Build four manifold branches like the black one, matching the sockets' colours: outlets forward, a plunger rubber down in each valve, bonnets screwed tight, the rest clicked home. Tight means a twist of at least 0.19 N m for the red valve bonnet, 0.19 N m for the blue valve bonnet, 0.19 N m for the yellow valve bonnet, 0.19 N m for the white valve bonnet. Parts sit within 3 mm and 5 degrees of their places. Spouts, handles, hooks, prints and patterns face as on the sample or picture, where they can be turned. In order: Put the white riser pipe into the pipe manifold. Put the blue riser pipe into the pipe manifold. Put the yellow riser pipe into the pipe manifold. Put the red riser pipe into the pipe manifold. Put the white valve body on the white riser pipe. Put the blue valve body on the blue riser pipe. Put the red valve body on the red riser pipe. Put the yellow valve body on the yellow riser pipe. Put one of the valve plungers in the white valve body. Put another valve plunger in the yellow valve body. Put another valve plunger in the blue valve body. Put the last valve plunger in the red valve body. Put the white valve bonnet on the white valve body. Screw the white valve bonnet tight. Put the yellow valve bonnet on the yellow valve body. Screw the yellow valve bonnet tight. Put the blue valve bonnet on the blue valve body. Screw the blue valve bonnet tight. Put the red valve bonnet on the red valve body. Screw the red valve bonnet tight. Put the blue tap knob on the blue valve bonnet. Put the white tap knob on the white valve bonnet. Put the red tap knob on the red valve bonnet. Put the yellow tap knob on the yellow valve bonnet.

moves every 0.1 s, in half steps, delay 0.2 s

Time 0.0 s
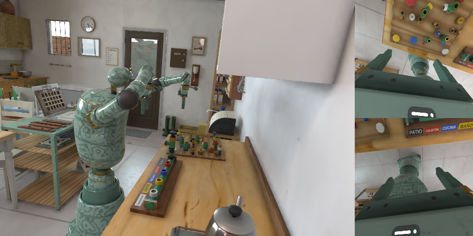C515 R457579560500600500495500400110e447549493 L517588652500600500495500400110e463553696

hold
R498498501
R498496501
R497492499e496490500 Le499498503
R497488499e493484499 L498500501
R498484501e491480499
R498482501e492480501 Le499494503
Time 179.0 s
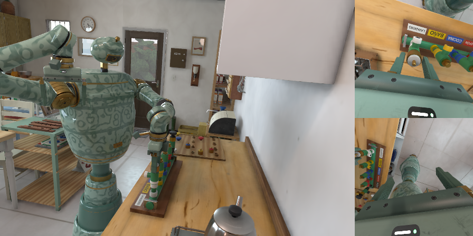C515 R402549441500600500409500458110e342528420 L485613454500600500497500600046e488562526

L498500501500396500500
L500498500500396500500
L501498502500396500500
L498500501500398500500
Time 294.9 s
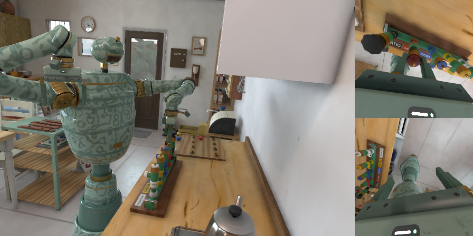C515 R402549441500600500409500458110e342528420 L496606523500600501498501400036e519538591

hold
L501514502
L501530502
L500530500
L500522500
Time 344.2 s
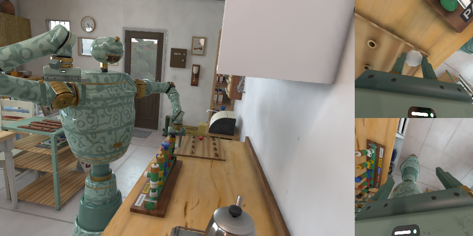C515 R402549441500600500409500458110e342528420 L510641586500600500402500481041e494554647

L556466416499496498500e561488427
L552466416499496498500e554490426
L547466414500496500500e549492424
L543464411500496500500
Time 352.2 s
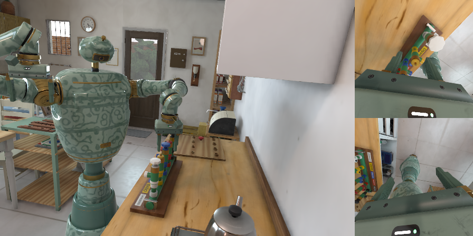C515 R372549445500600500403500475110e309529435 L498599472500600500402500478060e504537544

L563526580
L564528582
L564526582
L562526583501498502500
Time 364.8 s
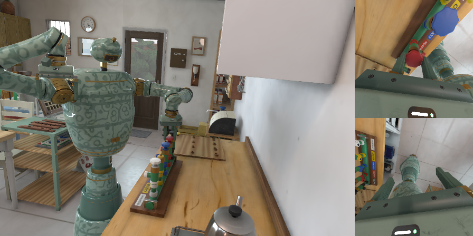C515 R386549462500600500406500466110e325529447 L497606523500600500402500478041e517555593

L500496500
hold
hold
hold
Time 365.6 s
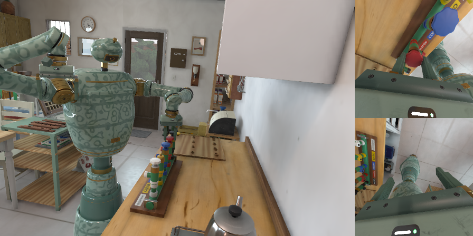C515 R386549462500600500406500466110e325528447 L497606523500600500402500478060e517554593

L501496502
L500476500
L499452503
L502436514
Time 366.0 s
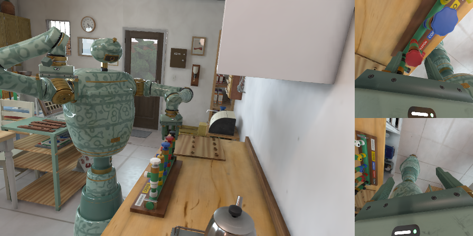C515 R386549462500600500406500466110e325528447 L497605523500600500402500478060e517552593

L507432532
L515458563
L525490591
L527516603503498501500
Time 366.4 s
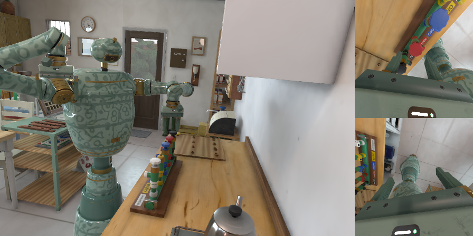C515 R386549462500600500406500466110e325528447 L498591528500600500402500478060e517544601

L527530603
L527538602
L526538600
L525538602
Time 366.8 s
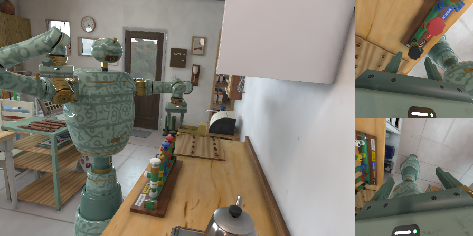C515 R386549462500600500406500466110e325528447 L504595550500600500403500478060e515548624

L523538603
L520538602
L520536602
L518536603
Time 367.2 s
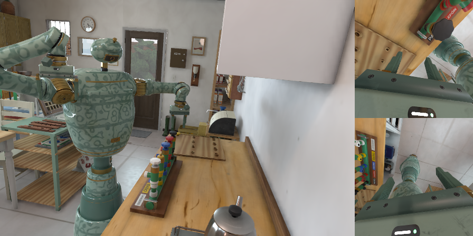C515 R386549462500600500406500466110e325528447 L509604573500600500403500478060e505551648

L514536602500498500500
L512536603
L511536601
L510536602
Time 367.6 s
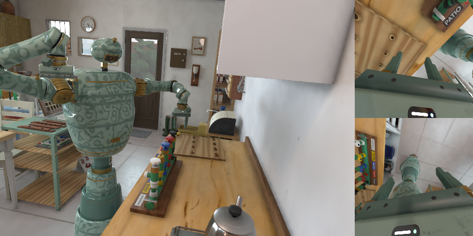C515 R386549462500600500406500466110e325528447 L512612596499600500403499477060e488549666

L508536603
L505536602e427494539
L501536603
L500536604
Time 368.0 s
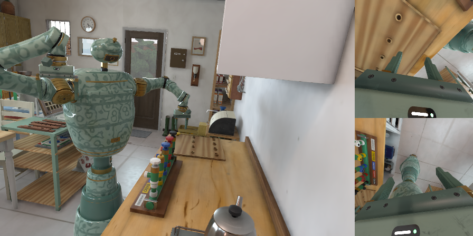C515 R386549462500600500406500466110e325529447 L514620618499600500403499477060e472546676

L497536603
L494536602e446506516
L494534602
L494534602500498500500
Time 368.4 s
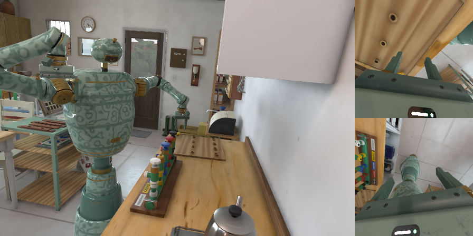C515 R386549462500600500406500466110e325529447 L514629641499600500403499477060e459545680

L495534604e464514508
L495536604e468520507
L495538597501500497500e480522504
L496540575e490522502
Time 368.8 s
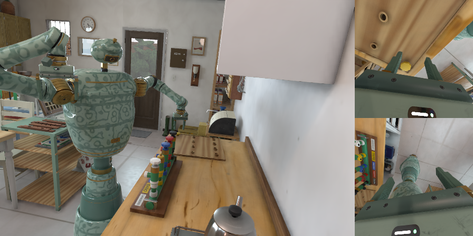C515 R386549462500600500406500466110e325529447 L512636664499600500403499476060e451549682

L498538548502500499500e500524500
L500524522e502514499
hold
L500498500
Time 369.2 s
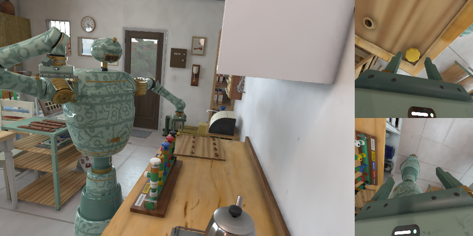C515 R386549462500600500406500466110e325528447 L511645679500600500403500476060e450553682

hold
hold
hold
L502512499
L502526499
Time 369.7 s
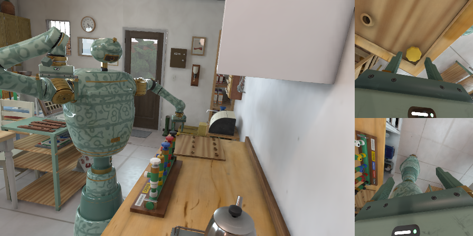C515 R386549462500600500406500466110e325528447 L511645679500600501403500476060e450553682

L500526500
L500518500
L500508500
L500504500
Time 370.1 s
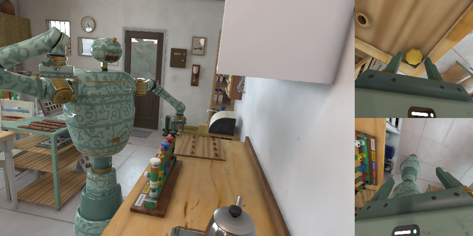C515 R386549462500600500406500466110e325528447 L512650679500600501403500476060e452555682

hold
hold
L500498500500500500460
L497498499500500500460
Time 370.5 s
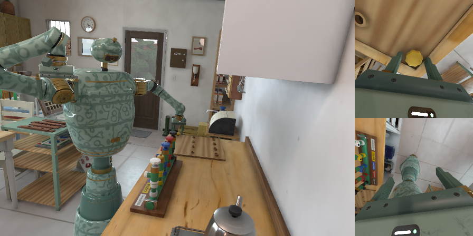C515 R386549462500600500406500466110e325528447 L512651679500600501403500476060e452555682

L497500499500500500460
L500500500500500500490
L500500500500500500490
L500500500500500500490
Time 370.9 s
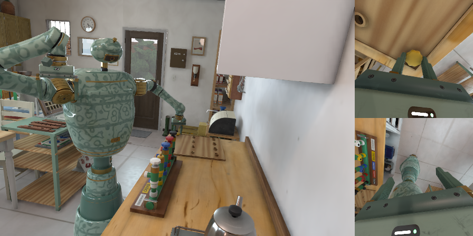C515 R386549462500600500406500466110e325528447 L511651679500600501403500476041e452555682

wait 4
L500476500
L501452497e482482503
L504442479
L511444454
L520456427
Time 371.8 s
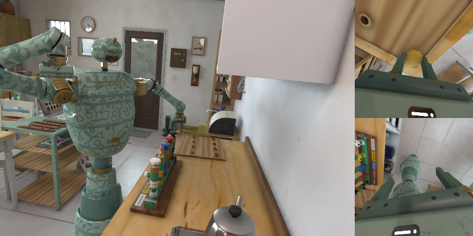C515 R386549462500600500406500466110e325529447 L512644678500600501403500476041e449551682

L525468408e534488494
L526474401e540494492
L526476401498502501500e551496488
L524476401e553496487
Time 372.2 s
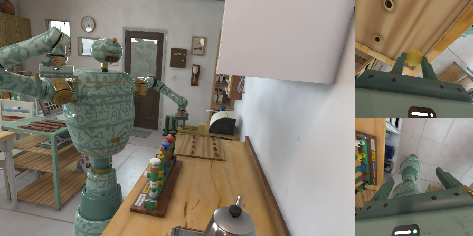C515 R386549462500600500406500466110e325529447 L516635661500600501403500476041e456547681

L526474401e558496483
L526474401499500498500e562502477
L525476399e566510471
L525474399
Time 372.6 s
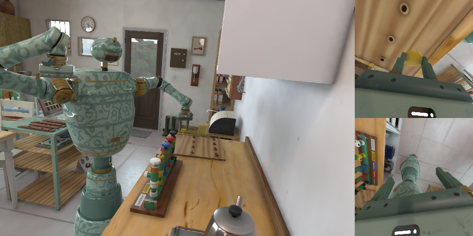C515 R386549462500600500406500466110e325529447 L522630639500600500403500477041e470547677

L526474401
L522474402
L519474399
L515474399500502500500
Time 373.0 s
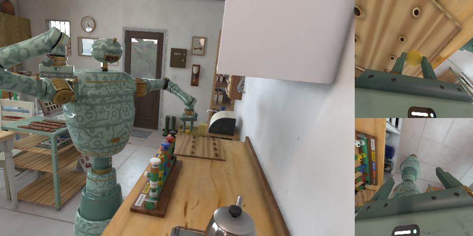C515 R386549462500600500406500466110e325528447 L528624617500600500403501477041e485549668

L512474398
L508474397
L501472398
L495472398
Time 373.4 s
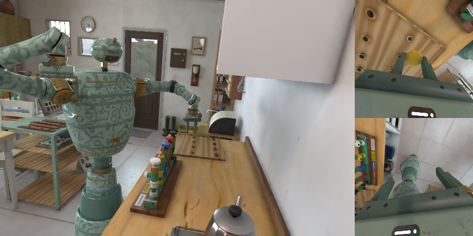C515 R386549462500600500406500466110e325528447 L531618594500600501403501477041e499552655

L490472398e549494424
L487474399e544492417
L483472401e537490418
L477474401e532490415
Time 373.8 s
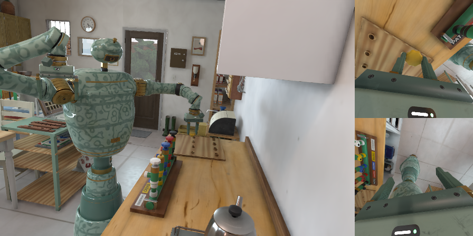C515 R386549462500600500406500466110e325528447 L530612571501600501403501477041e510552638

L472472401
L467472403498502501500
L461474406
L458474407
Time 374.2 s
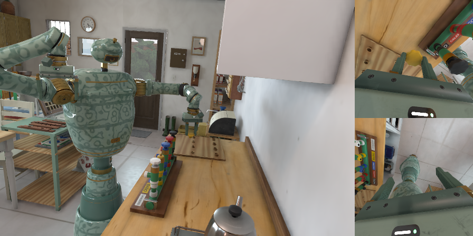C515 R386549462500600500406500466110e325529447 L525607549500600501403501477041e517550618

L454474409
L452476409
L452474409
L450474410
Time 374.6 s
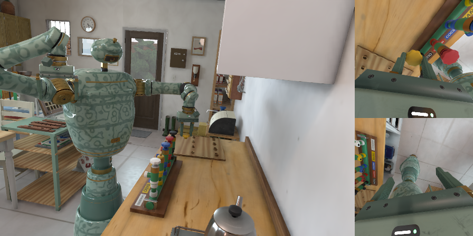C515 R386549462500600500406500466110e325529447 L516601528500600501402500478041e517546598

L450474410
L451474412
L450474410500502500500
L450476410
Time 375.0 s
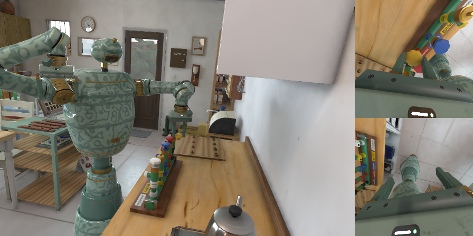C515 R386549462500600500406500466110e325529447 L505596508500600501402500478041e512541577

L452480409
L453492411
L455510417
L469532441
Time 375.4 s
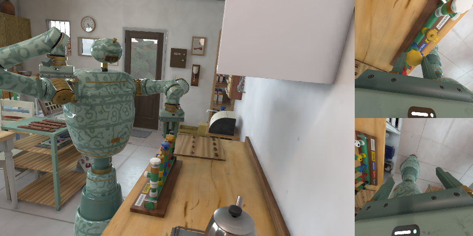C515 R386549462500600500406500466110e325529447 L494591488500600501402500479041e500538557

L486544471
L497532493
hold
hold
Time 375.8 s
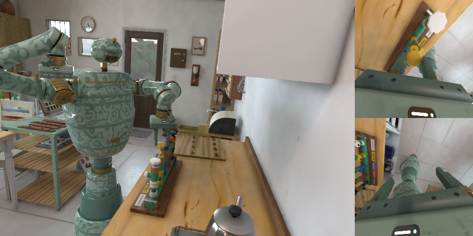C515 R386549462500600500406500466110e325529447 L488598477500600501402501479041e494543549

hold
L500510500
L501520502
L501520502
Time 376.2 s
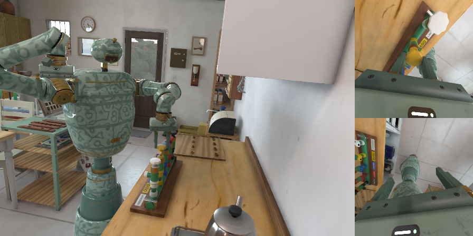C515 R386549462500600500406500466110e325529447 L488599477500600501402501479041e494544549

L501516502
L500508500
hold
hold
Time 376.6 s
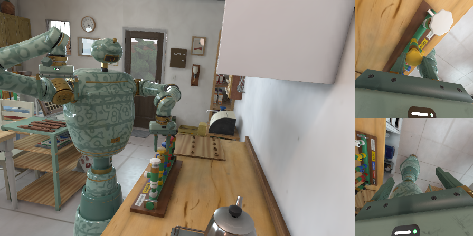C515 R386549462500600500406500466110e325529447 L489603477500600501402500479041e494546549

hold
hold
L500512500
L500524500
L500530500
